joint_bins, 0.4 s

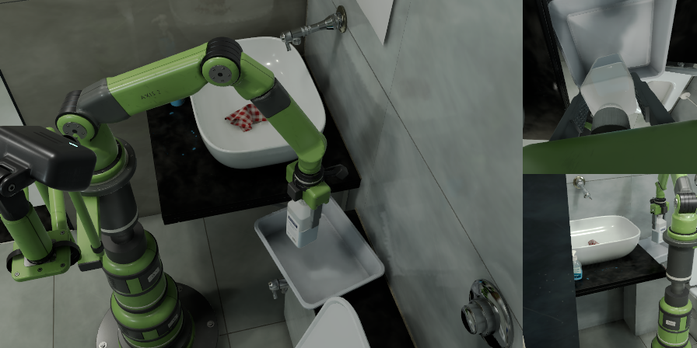R joints 17 59 88 -10 39 -46, 448 -135 783, 0 0 -100, 32 -95 0, 63. Camera 173 -875 1847, 14 63 -76, 97 -23 -1

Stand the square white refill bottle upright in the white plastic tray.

129 177 85 131 123 133 138
